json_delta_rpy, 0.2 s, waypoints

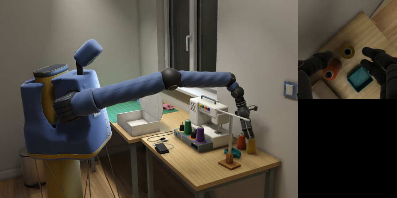R 1051 170 135, 32 -5 -95, -15 -99 0, 62, tips 0 -43 177, 15 41 178, -15 42 178. Camera 834 -1647 858, -21 94 -27, 98 21 -4

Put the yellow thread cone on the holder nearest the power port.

{"arm": {"position": {"x": 4.1, "y": -0.6, "z": -33.7}, "rotation": {"roll": -0.1, "pitch": -0.4, "yaw": 0.1}, "grip": 0.30, "thumb": {"thumb_x": 0.0, "thumb_y": 8.7, "thumb_z": 0.0}, "index": {"index_x": 0.0, "index_y": -8.6, "index_z": 0.1}, "middle": {"middle_x": 0.0, "middle_y": -9.6, "middle_z": 0.1}}}
